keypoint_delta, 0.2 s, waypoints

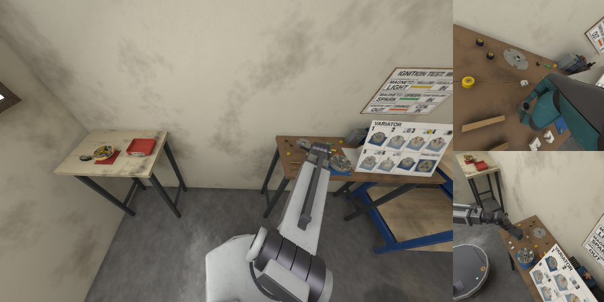R 501 731 563, -1 100 1, 70 0 72, 7, tips 15 30 122, 15 66 122, 6 37 87, -8 31 78, -18 32 70. Base. Camera 760, 0 75 66, 100 0 0

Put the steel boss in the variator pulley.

R500500500504499505495499496t501507498i501493499m500498496r500499496l502499496 B500501500
